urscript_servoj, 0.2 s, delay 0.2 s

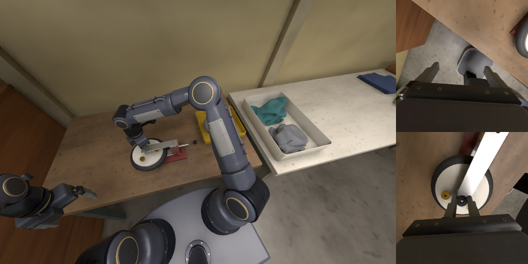R joints -19 58 32 80 -45 70 135, 453 94 923, 0 0 -100, -93 -36 0, 25. L joints 0 -15 -17 128 -27 62 16, 252 338 991, 0 0 -100, 36 -93 0, 110. Torso joints 502. Base. Camera 40 -27 1507, 55 -23 -80, -38 -92 0
servoj([-0.3301, 1.0149, 0.5653, 1.3922, -0.7922, 1.2243, 2.3484]) # right
rq_move(198) # right
servoj([-0.0026, -0.2564, -0.3019, 2.2414, -0.4667, 1.0806, 0.2778]) # left
rq_move(0) # left
set_torso([0.502])
set_base([0.000, 0.000, 0.0000])

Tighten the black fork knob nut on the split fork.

servoj([-0.3314, 1.0163, 0.5631, 1.3923, -0.7918, 1.2229, 2.3554]) # right
rq_move(169) # right
set_base([0.000, 0.000, 0.0001])
